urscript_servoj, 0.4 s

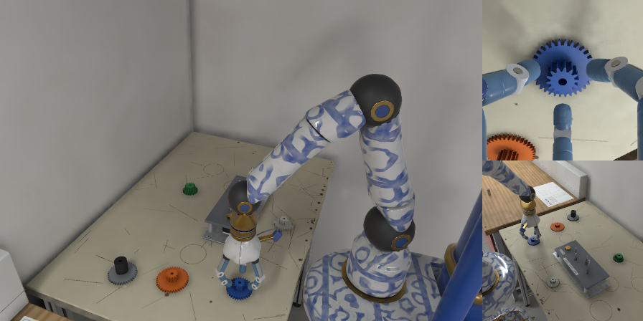R joints -23 13 -9 129 3 39 -81, 390 83 42, 0 0 -100, -4 100 0, 46, tips 0 -30 147, 27 16 147, -27 16 147. Torso joints 504. Base. Camera 293 730 785, 14 -84 -52, -98 -19 4
servoj([-0.3944, 0.2311, -0.1617, 2.2439, 0.0553, 0.6746, -1.4204])
rq_move(172)
set_thumb([0.000, -0.030, 0.147])
set_index([0.027, 0.016, 0.147])
set_middle([-0.027, 0.016, 0.147])
set_torso([0.504])
set_base([0.000, 0.000, 0.0000])

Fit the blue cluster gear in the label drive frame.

servoj([-0.3873, 0.2755, -0.1536, 2.2485, 0.0680, 0.6244, -1.4293])
rq_move(200)
set_thumb([0.000, -0.022, 0.147])
set_index([0.020, 0.011, 0.147])
set_middle([-0.020, 0.011, 0.147])
